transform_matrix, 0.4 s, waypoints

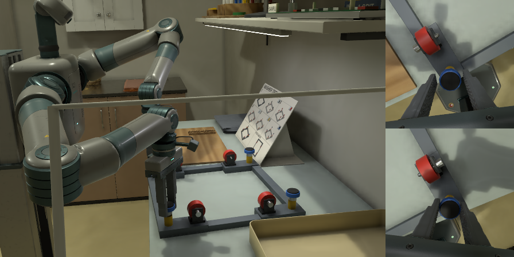R 418 -390 76, 1 -1 -100, -53 -85 0, 40. L 383 -10 75, 0 0 -100, -30 -95 0, 54. Base. Camera 401 -1333 594, 10 95 -29, 99 -11 -3
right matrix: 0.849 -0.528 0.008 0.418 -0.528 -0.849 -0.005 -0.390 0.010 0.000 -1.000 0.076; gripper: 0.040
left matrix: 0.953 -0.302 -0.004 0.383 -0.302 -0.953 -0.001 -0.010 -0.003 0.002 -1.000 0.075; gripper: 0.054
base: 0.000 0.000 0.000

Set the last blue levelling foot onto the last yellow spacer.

right matrix: 0.019 -1.000 -0.001 0.419 -1.000 -0.019 -0.009 -0.388 0.009 0.001 -1.000 0.074; gripper: 0.000
left matrix: 0.953 -0.301 -0.004 0.384 -0.301 -0.953 -0.001 -0.010 -0.003 0.002 -1.000 0.075
